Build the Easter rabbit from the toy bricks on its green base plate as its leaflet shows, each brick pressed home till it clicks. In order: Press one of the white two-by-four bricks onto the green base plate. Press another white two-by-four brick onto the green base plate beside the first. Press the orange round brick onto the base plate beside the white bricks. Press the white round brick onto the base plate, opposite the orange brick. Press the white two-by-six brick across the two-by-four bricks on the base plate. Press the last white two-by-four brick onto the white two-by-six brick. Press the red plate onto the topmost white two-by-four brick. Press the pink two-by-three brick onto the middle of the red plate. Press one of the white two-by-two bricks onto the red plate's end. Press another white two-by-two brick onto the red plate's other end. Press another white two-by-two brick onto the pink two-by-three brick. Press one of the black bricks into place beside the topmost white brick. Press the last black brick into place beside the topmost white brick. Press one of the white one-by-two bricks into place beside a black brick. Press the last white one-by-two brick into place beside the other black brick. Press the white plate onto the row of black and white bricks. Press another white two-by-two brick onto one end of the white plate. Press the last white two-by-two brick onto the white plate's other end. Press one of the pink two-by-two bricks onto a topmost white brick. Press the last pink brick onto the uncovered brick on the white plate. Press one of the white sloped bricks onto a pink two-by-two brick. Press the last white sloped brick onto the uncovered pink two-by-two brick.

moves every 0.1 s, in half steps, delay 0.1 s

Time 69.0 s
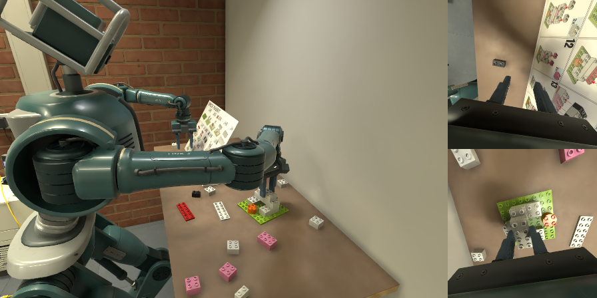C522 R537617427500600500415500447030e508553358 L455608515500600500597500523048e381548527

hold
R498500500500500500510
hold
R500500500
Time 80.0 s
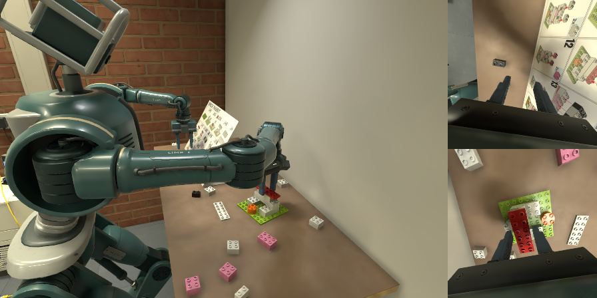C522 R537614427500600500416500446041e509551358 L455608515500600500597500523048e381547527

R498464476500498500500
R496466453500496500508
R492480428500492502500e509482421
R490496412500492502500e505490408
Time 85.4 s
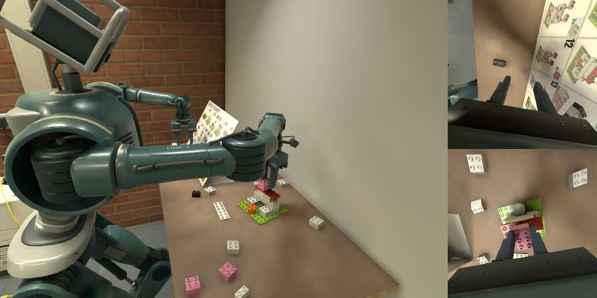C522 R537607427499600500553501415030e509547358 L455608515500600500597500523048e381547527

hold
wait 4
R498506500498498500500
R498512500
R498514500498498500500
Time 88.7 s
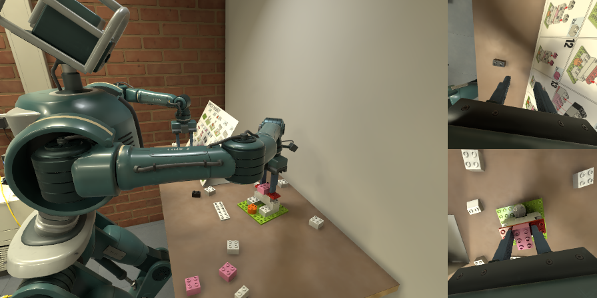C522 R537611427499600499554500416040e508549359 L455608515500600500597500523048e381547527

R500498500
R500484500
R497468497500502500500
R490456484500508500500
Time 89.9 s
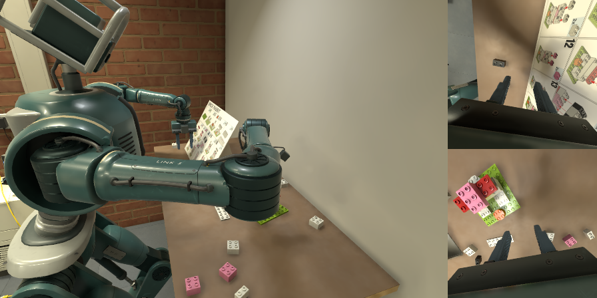C522 R518606397501600500522500402048e508545323 L455608515500600500597500523048e381547527

R446540417500528502500
R453546428500526500500
R463544443500522500500
R476540463500516502500
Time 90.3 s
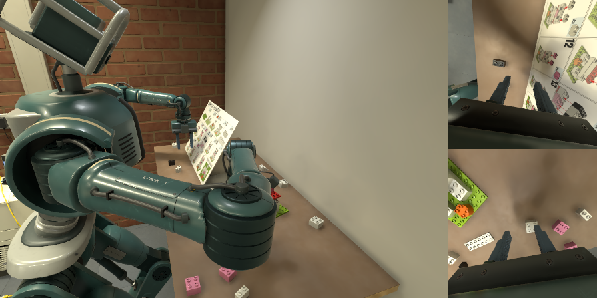C522 R509613383501600500505500400048e503548310 L455608515500600500597500523048e381547527

R486536477500510502500
R493526489
R497516497498502500500
R500508498
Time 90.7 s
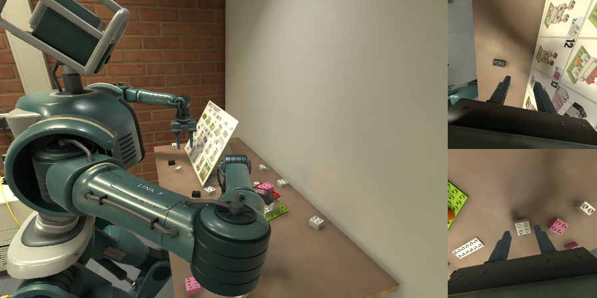C522 R506620378500600501499501400048e500551304 L455608515500600500597500523048e381547527

hold
hold
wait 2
R498512500
R498526499502500500500
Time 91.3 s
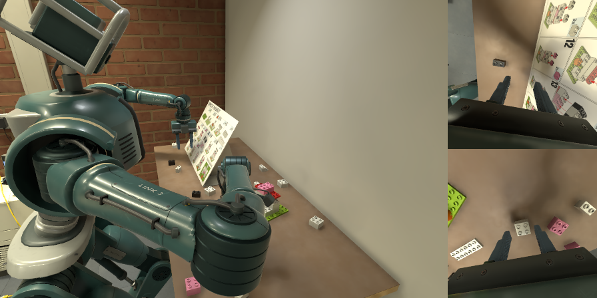C522 R506620378500600500498500400048e500552305 L455608515500600500597500523048e381547527

R498534499
R500530500
R500522502
R500514500
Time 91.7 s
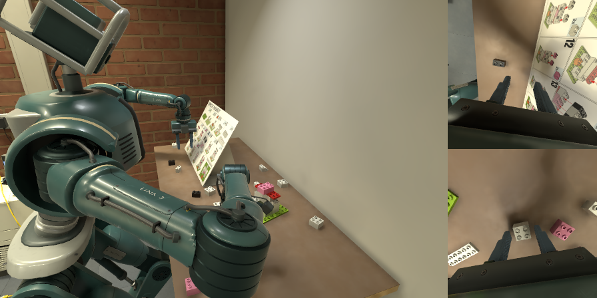C522 R506626378500600501498501400048e500554305 L455608515500600500597500523048e381547527

hold
hold
R500500500500500498472
hold
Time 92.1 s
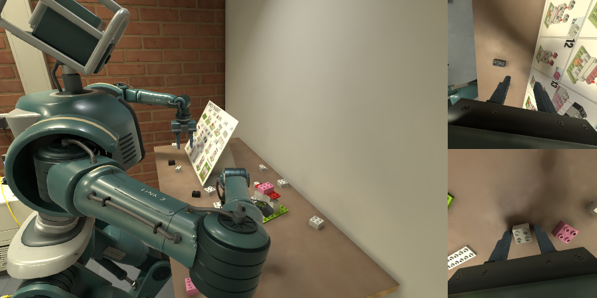C522 R506628378500600501498501400048e500555305 L455608515500600500597500523048e381547527

R500500500500500500500
hold
hold
hold
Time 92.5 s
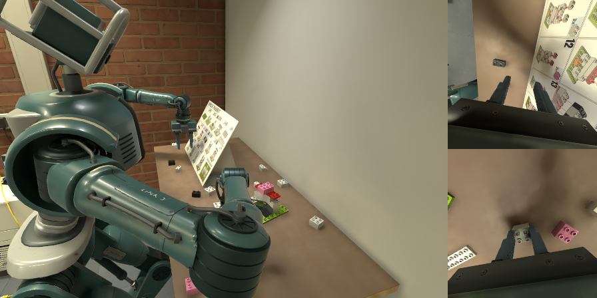C522 R506628378501600500498500400030e500555305 L455608515500600500597500523048e381547527

R500498500
R500486502500504500500
R503470503500508500500
R509458512500514500500
R518452522500522500500
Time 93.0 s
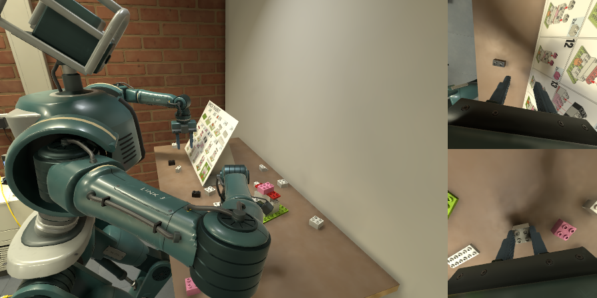C522 R506625378501600501496501400030e500554305 L455608515500600500597500523048e381547527

R530448538500530500500e520476536
R539446548500536500500e524470545
R545448556500538500500e524474554
R548452558500538500500
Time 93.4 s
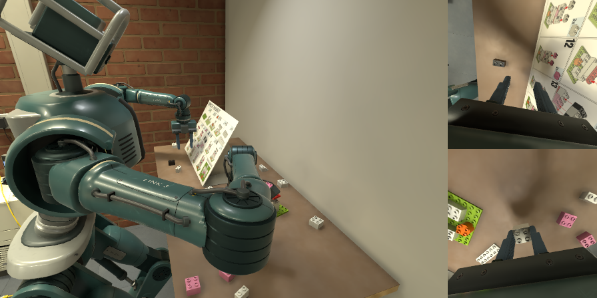C522 R512614385501600500475500403030e504549311 L455608515500600500597500523048e381548527

R551458561500538500500
R551462561502538500500
R553464563502538500500
R553466563502538500500
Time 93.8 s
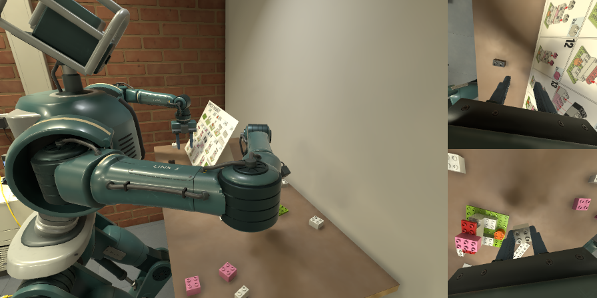C522 R524604400500600500446500416030e509545328 L455608515500600500597500523048e381548527

R554472565500538500500
R553478563500538498500
R548486558500534498500
R542496549501528498500
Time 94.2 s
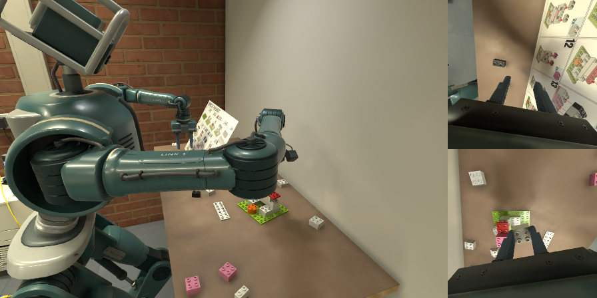C522 R534599412500600500427500432030e510543340 L455608515500600500597500523048e381548527

R532508535502520500500
R521518524502514500500
R511518512
R505514505500502498500
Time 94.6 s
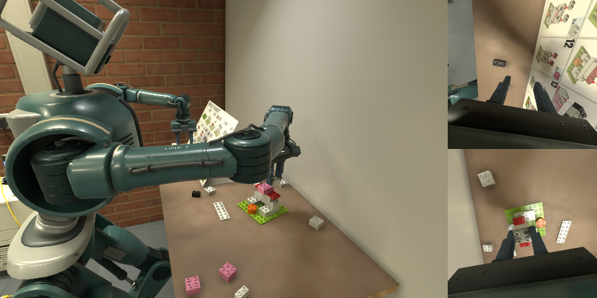C522 R540600420500600501417500444030e510544351 L455608515500600500597500523048e381548527

hold
R500504500
hold
hold
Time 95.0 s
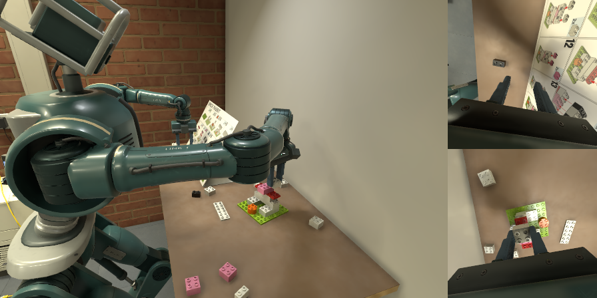C522 R541602420501600500416501445030e510545352 L455608515500600500597500523048e381548527

hold
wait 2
R504508499498500500500
R506516499
R504528499
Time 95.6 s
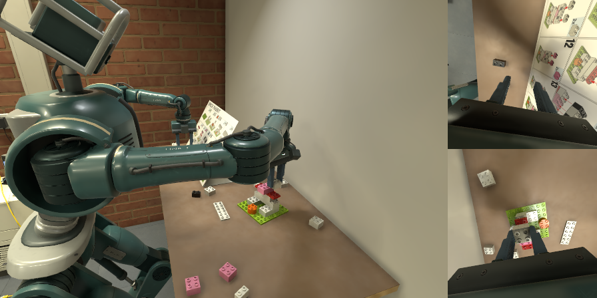C522 R542604420500600499416500445030e510546353 L455608515500600500597500523048e381548527

R502532501
R500528502
R499518502
R496510501
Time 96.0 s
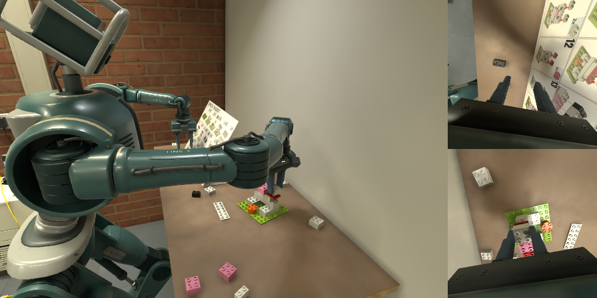C522 R542609420500600500416500445030e510548353 L455608515500600500597500523048e381548527

R496504499
hold
R502502500
R502502501
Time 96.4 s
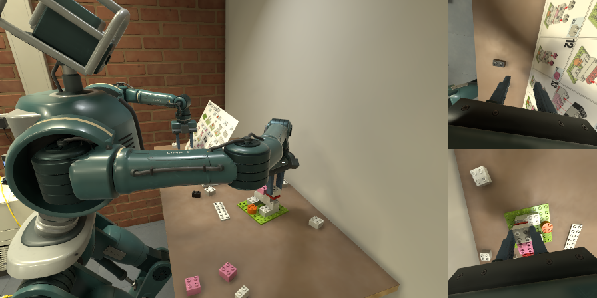C522 R541610420501600500416500445030e510549353 L455608515500600500597500523048e381548527

R502502501
hold
R500504500
R500508500
R500512498
R500516498
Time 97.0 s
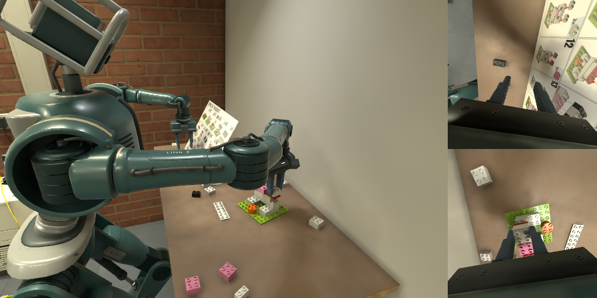C522 R542610420501600500416500445030e509549353 L455608515500600500597500523048e381548527

R500520498499502502500
R500520498
hold
R500508498
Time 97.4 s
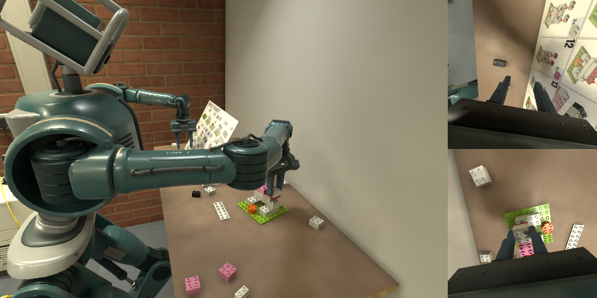C522 R542611420500600499416500446030e509550354 L455608515500600500597500523048e381547527

R500502498
R500500498
hold
hold
hold
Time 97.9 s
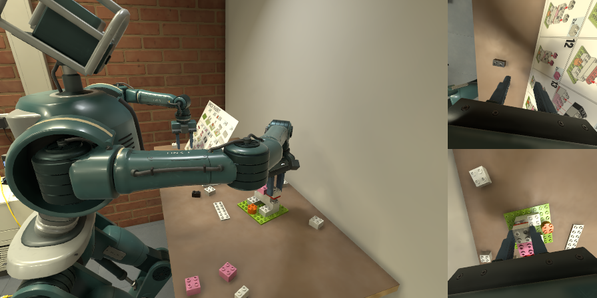C522 R542611420500600499416500446030e509549353 L455608515500600500597500523048e381548527

R500500500500500500510
hold
hold
hold
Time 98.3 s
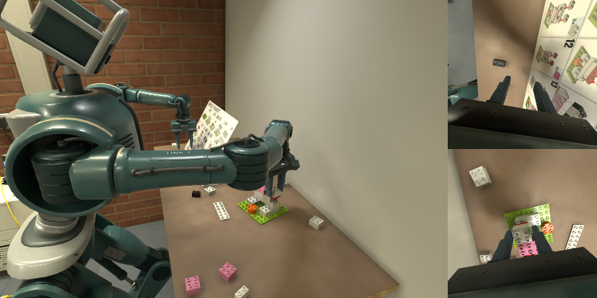C522 R542611420500600499416500446040e509549353 L455608515500600500597500523048e381548527

R498492500 L496500507
R498478500 L491500521
R498464492 L484500541
R494456477 L476500560
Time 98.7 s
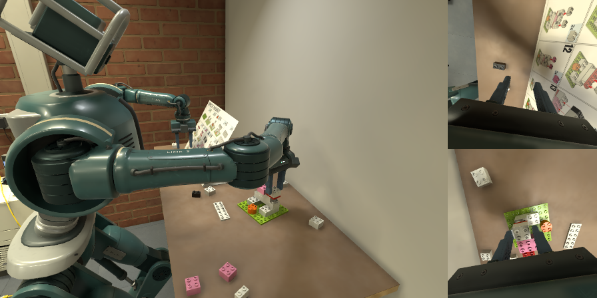C522 R541607420500600499416500446040e510547352 L453608519500600500597500523048e379548527

R486460452500500500508 L468500576
R475476426 L461502590
R470492408 L459504597e470510487
R469504403 L458506602e479512489
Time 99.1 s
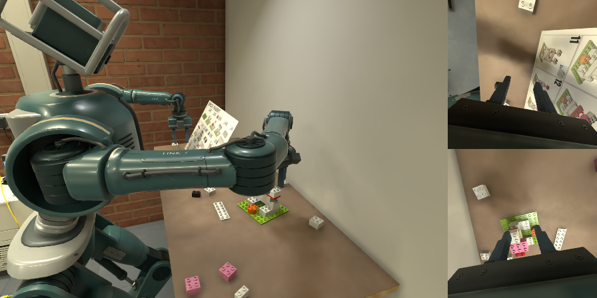C522 R537601406501600499416500446048e510544336 L446609537500600500597500523048e371549524

R469510405 L458510602
R467516405 L458514602
R467518405500500502500 L462520592
R469520405e465500410 L467526581
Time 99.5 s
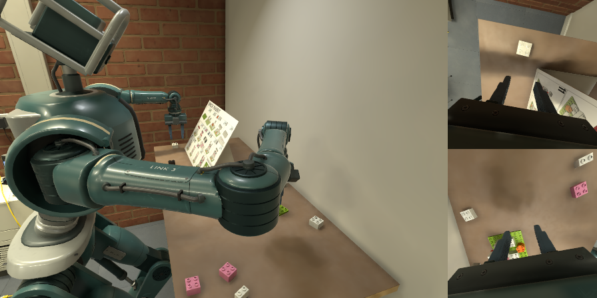C522 R531603388501600500416500446048e507545320 L438611556499600500597501523048e370550524

R469520403e459502411 L476530560
R470520407 L485530539e511502501
R471520410 L491528523
R474518422 L498520509
